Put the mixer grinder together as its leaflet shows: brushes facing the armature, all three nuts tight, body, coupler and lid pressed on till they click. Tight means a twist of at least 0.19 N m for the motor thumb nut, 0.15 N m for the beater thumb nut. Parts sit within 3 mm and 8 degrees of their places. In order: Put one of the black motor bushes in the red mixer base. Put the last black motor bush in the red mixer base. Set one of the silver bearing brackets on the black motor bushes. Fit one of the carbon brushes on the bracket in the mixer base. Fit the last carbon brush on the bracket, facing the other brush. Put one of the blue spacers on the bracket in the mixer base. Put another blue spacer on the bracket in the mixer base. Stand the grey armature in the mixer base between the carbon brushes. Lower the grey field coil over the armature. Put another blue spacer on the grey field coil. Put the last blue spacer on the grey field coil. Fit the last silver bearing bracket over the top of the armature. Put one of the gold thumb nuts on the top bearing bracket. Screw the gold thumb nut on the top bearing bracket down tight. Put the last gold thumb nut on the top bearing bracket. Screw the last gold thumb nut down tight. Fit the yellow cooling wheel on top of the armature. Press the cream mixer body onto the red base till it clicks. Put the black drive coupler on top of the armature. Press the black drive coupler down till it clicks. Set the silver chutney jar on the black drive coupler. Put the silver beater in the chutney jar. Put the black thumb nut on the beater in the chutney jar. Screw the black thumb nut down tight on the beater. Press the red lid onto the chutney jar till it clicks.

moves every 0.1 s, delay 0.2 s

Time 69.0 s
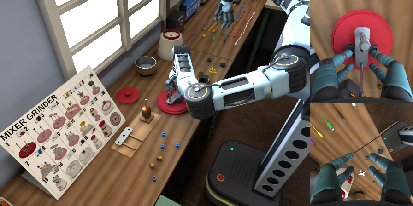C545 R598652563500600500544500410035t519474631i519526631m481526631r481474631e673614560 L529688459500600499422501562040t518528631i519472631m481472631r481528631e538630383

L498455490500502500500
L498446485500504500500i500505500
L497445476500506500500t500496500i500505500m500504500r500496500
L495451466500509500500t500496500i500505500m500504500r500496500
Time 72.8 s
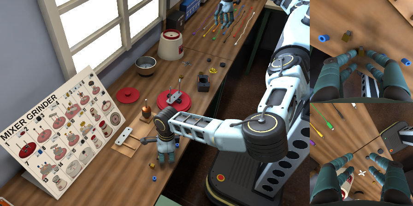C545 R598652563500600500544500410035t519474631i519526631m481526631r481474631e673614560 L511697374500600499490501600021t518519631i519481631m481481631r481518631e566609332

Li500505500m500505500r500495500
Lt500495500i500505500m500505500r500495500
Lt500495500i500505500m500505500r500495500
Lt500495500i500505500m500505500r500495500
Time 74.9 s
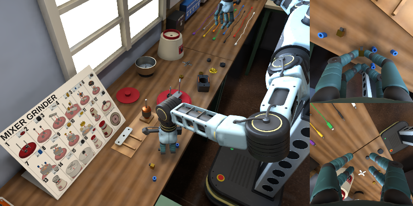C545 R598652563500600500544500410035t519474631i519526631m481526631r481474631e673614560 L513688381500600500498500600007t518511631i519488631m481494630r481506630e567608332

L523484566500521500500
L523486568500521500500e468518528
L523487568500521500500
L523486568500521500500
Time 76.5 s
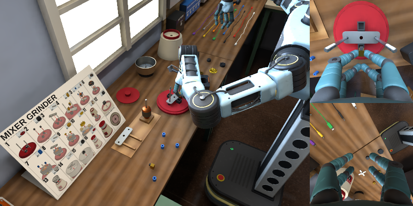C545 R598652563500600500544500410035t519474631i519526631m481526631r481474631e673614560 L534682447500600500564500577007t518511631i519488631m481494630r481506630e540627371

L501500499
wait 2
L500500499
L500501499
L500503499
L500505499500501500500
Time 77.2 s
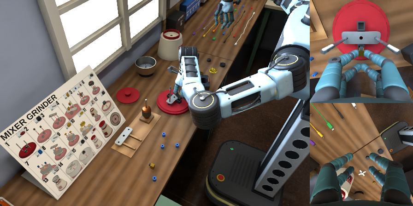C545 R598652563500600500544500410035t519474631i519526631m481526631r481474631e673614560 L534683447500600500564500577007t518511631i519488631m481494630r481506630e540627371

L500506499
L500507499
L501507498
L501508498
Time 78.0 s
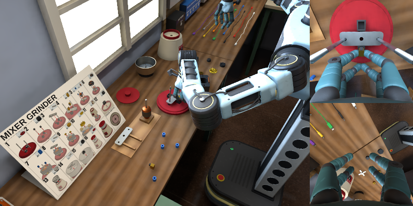C545 R598652563500600500544500410035t519474631i519526631m481526631r481474631e673614560 L534687447500600500564500577007t518511631i519488631m481494630r481506630e541629371

L501504499
hold
hold
hold
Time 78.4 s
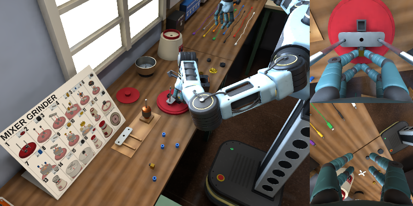C545 R598652563500600500544500410035t519474631i519526631m481526631r481474631e673614560 L534689447500600500564500576007t518511631i519488631m481494630r481506630e541629371

Lt500492497i500516493
hold
Lt500494498i500512495m500508497r500492497
Lt500498499i500504498m500503499r500497499
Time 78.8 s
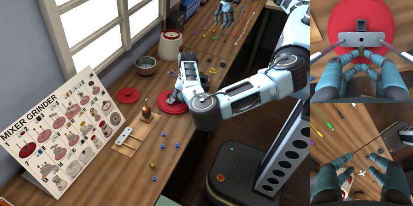C545 R598652563500600500544500410035t519474631i519526631m481526631r481474631e673614560 L534689447500600500564500577007t518511631i519489631m481494630r481506630e541629371

Lt500501500i500499500m500499500r500501500
Lt500503500i500497500m500497500r500503500
Lt500505500i500495500m500495500r500505500
Lt500507499i500493499m500491500r500509500
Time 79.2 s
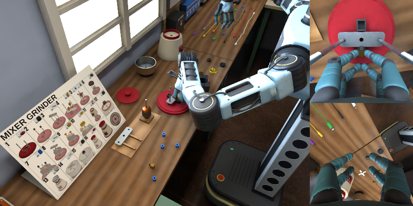C545 R598652563500600500544500410035t519474631i519526631m481526631r481474631e673614560 L534689447500600500564500577010t518513631i519487631m481493630r481507630e541629371

Lt500504500i500496500r500509501
Lt500501500m500493501
hold
Lr500502500
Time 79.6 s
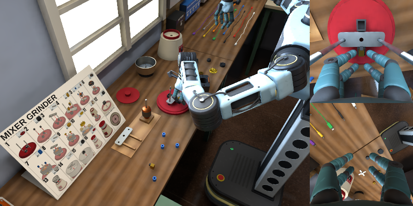C545 R598652563500600500544500410035t519474631i519526631m481526631r481474631e673614560 L534689447500600500564500576021t518519631i519482631m481485630r481515631e541629371

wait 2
L500496499e498495502
L500491499
L500481498
L500473496
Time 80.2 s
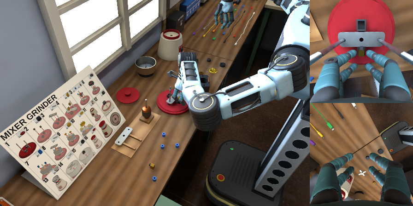C545 R598652563500600500544500410035t519474631i519526631m481526631r481474631e673614560 L534689447500600500564500576020t518518631i519482631m481482631r481518631e541629371

L496469487
L492470477500499500500t500501500i500499500m500498500r500501500
L486480460499498500500
L481490447m500499500
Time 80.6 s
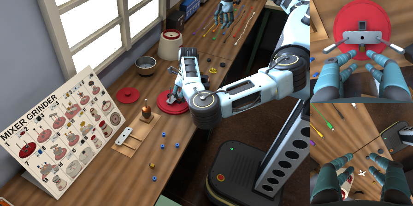C545 R598652563500600500544500410035t519474631i519526631m481526631r481474631e673614560 L534682446500600501564500576020t518518631i519482631m481482631r481518631e540626369

L477500436499497500500r500501500
L476505431
L474508428500497500500
L474509427500497500500
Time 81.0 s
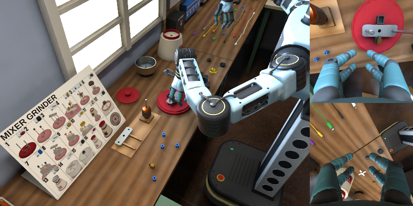C545 R598652563500600500544500410035t519474631i519526631m481526631r481474631e673614560 L528677432500600500563500578022t518519631i519481631m481481631r481519631e545621357

L474509427499496500500
L474509427
L474509427499497500500
L474510427500497500500
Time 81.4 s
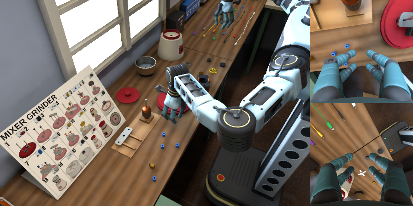C545 R598652563500600500544500410035t519474631i519526631m481526631r481474631e673614560 L520680409500600501560500580022t518519631i519481631m481481631r481519631e555615342

L475511427500497500500
L475511428499497501500
L477512433499497501500
L479511441499497501500
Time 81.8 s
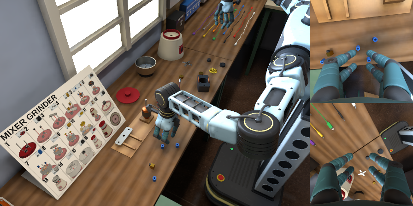C545 R598652563500600500544500410035t519474631i519526631m481526631r481474631e673614560 L511684386501600501558499582022t518519631i519481631m481481631r481519631e564610334

L484509454
L489506468
L494503481
hold
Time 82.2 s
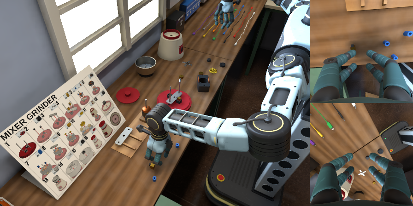C545 R598652563500600500544500410035t519474631i519526631m481526631r481474631e673614560 L504687367500600500555500584022t518519631i519481631m481481631r481519631e568608331

hold
hold
hold
L502502501500498500500
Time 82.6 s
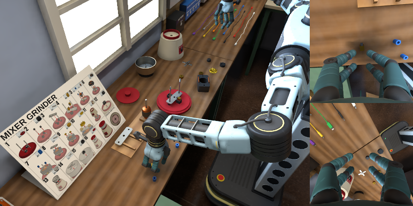C545 R598652563500600500544500410035t519474631i519526631m481526631r481474631e673614560 L502688362500600500555500584022t518519631i519481631m481481631r481519631e568608331

L502505502500495500500
L502510502501493500500
L502514502500492500500
L502517502500492500500
L502518502500493500500
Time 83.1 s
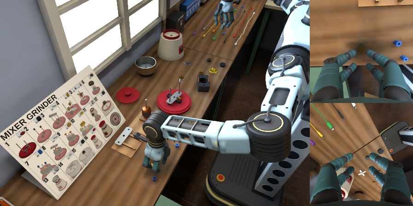C545 R598652563500600500544500410035t519474631i519526631m481526631r481474631e673614560 L503690363500600500551500586022t518519631i519481631m481481631r481519631e568608331

L502514501
L501509501
L501504500
hold
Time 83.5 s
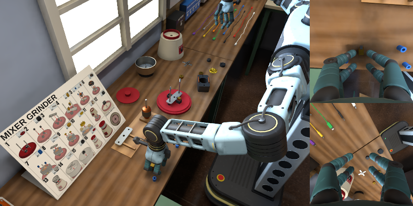C545 R598652563500600500544500410035t519474631i519526631m481526631r481474631e673614560 L503695363500600500544500590022t518519631i519481631m481481631r481519631e566610332

hold
Lt500495500i500506500m500505500r500495500
hold
Lt500495500i500506500m500505500r500495500
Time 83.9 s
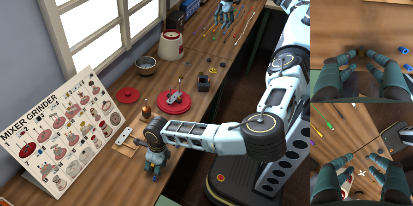C545 R598652563500600500544500410035t519474631i519526631m481526631r481474631e673614560 L503696363500600500544500590022t518519631i519481631m481481631r481519631e566610332

Lt500495500i500506500m500505500r500495500
Lt500495500i500506500m500505500r500495500
Lt500497500i500501500m500505500r500495500
Lt500501500m500505500r500495500
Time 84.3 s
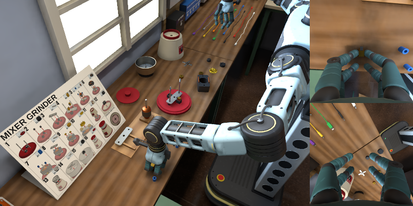C545 R598652563500600500544500410035t519474631i519526631m481526631r481474631e673614560 L503696363500600500544500590010t518513631i519487632m481487631r481513631e566610332

Lm500505500r500495500
Lm500505500r500495500
Lt500497499i500505498m500502499r500498499
Lt500493498i500510497m500506497r500494497
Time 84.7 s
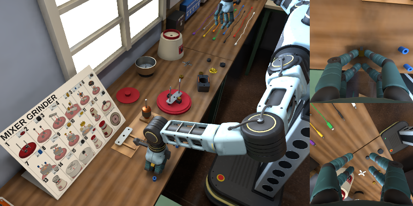C545 R598652563500600500544500410035t519474631i519526631m481526631r481474631e673614560 L503696363500600500544500590010t518514632i519487632m481492631r481508631e566610332

Lt500490496i500514494m500511494r500490494
Lt500490496i500515494m500512494r500489494
hold
hold
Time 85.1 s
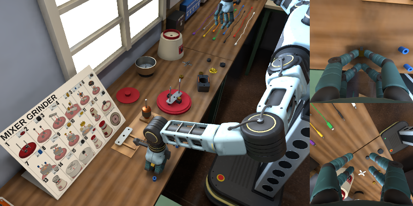C545 R598652563500600500544500410035t519474631i519526631m481526631r481474631e673614560 L503696363500600500544500590007t518512631i519488631m481494630r481506630e566610332

L501498500
L501495500
L501488501500499500500
L502482504500497500500
L503478509500493500500
L505477515500488500500
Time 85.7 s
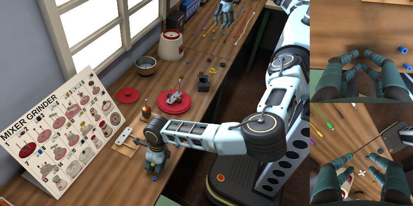C545 R598652563500600500544500410035t519474631i519526631m481526631r481474631e673614560 L503695363500600500544500590007t518511631i519488631m481494630r481506630e566610332

L507479522500483500500
L508482528500479500500
L508485531500476500500
L508487533500475500500
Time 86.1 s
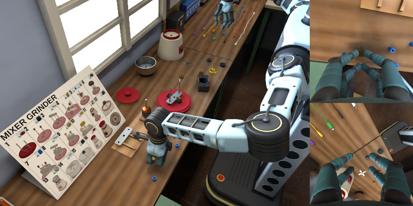C545 R598652563500600500544500410035t519474631i519526631m481526631r481474631e673614560 L504689367500600500534500594007t518511631i519488631m481494630r481506630e567608332

L508488534500474500500
L508488534500474500500
L508488534501474500500
L507488534501474500500
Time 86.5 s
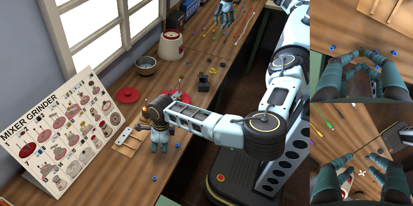C545 R598652563500600500544500410035t519474631i519526631m481526631r481474631e673614560 L506684377500600500508501600007t518511631i519488631m481494630r481506630e565609333

L507488533501474500500
L506488533500474500500
L506488533500474500500
L506489533500474500500
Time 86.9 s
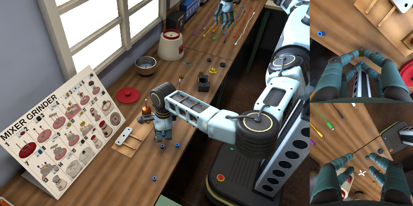C545 R598652563500600500544500410035t519474631i519526631m481526631r481474631e673614560 L508681388500600500479500598007t518511631i519488631m481494630r481506630e562611335

L506488533500474500500e483506515
L505488533501475500500e483506517
L505488533501475500500e483504517
L505488533501475500500
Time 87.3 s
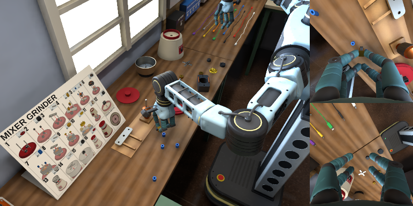C545 R598652563500600500544500410035t519474631i519526631m481526631r481474631e673614560 L510677399500600500452500588007t518511631i519488631m481494630r481506630e558614339

L504488532500474500500
L504488532500474500500
L504488531500474500500
L504489529500475500500
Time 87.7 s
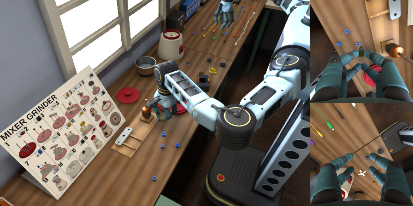C545 R598652563500600500544500410035t519474631i519526631m481526631r481474631e673614560 L511673409500600500430500571007t518511631i519488631m481494630r481506630e552615344

L503492521500482500500
hold
L501498504501496500500
hold
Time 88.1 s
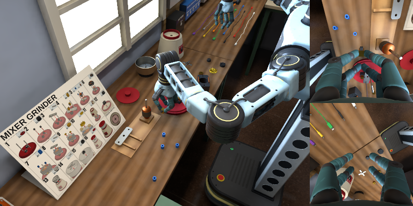C545 R598652563500600500544500410035t519474631i519526631m481526631r481474631e673614560 L512670419500600500413500550007t518511631i519488631m481494630r481506630e548617351

hold
hold
L501496509500492500500
L502492519500484500500
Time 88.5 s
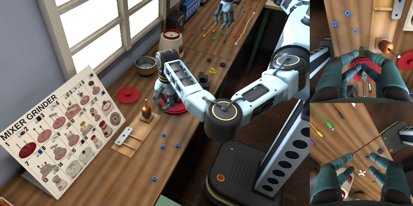C545 R598652563500600500544500410035t519474631i519526631m481526631r481474631e673614560 L512670420500600500412500547007t518511631i519488631m481494630r481506630e547617351

L503489527500478500500
L503489529500475500500
L503488529500474500500
L503488529500474500500
